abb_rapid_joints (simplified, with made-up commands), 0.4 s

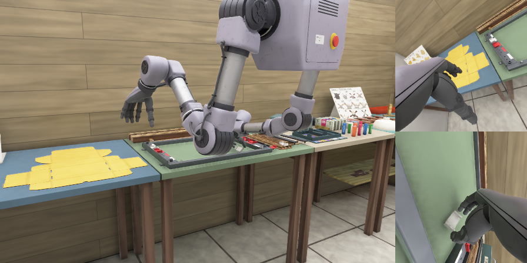R joints 4 -5 75 -45 -47 1, 496 -338 35, -2 -63 -77, 99 8 -10, 53, tips 15 13 124, 24 81 126, 5 81 125, -11 40 66, -27 38 60. L joints 1 11 133 9 -96 8, 430 300 256, 0 0 -100, -100 0 0, 96, tips 15 12 123, 26 -105 124, 5 -106 125, -16 -106 122, -40 -102 103. Torso joints 731. Base. Camera -495 871 462, 72 -66 -22, -67 -74 0
T_ROB_R: MoveAbsJ [3.7,-4.5,75.5,-44.6,-46.6,0.7], v10, fine, tool0;
T_ROB_R: g_MoveTo 52.7;
T_ROB_R: Set_thumb [15.2,13.1,124.3];
T_ROB_R: Set_index [23.5,80.8,125.7];
T_ROB_R: Set_middle [5.0,80.9,125.1];
T_ROB_R: Set_ring [-11.3,40.5,65.6];
T_ROB_R: Set_little [-27.1,37.9,59.6];
T_ROB_L: MoveAbsJ [0.9,11.2,133.1,9.1,-96.3,7.7], v10, fine, tool0;
T_ROB_L: g_MoveTo 96.0;
T_ROB_L: Set_thumb [15.0,12.0,123.1];
T_ROB_L: Set_index [25.9,-105.4,124.4];
T_ROB_L: Set_middle [5.0,-106.2,125.3];
T_ROB_L: Set_ring [-16.1,-106.4,121.7];
T_ROB_L: Set_little [-39.7,-102.0,103.2];
Set_torso [731.3];
Set_base [0.0,0.0,0.0];

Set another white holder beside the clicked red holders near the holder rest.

T_ROB_R: MoveAbsJ [3.7,-3.7,72.9,-45.4,-44.4,3.0], v40, fine, tool0;
T_ROB_R: g_MoveTo 52.6;
T_ROB_R: Set_thumb [15.2,12.2,124.3];
T_ROB_R: Set_index [23.6,80.7,125.7];
T_ROB_R: Set_middle [5.0,81.0,125.1];
T_ROB_R: Set_ring [-11.5,40.5,64.9];
T_ROB_R: Set_little [-26.9,38.0,59.6];
T_ROB_L: Set_thumb [15.0,11.9,123.1];
Set_base [0.1,-0.1,0.0];
